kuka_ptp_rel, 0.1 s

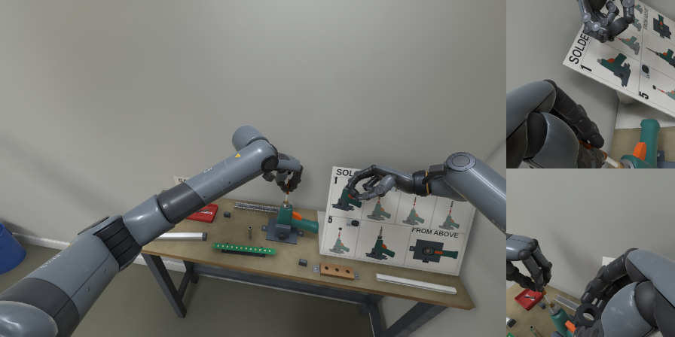R joints 38 59 -31 85 119 -56 6, 623 -185 263, -30 76 -58, 93 36 0, 23, tips 16 28 123, 25 67 124, 6 66 124, -14 43 56. L joints 48 30 -41 92 57 -64 -3, 644 0 228, 6 -6 -100, -58 81 -9, 0, tips 17 -38 123, 24 -53 124, 6 -55 124, -14 -43 56. Torso joints 702. Base. Camera 134 15 708, 76 14 -63, 18 -98 0

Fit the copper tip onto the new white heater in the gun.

R: GRIP(7.6)
L: PTP_REL {A1 -0.20, A2 -0.11, A3 -0.17, A4 -0.22, A5 -0.15, A6 0.34, A7 -0.15}
L: GRIP(0.4)
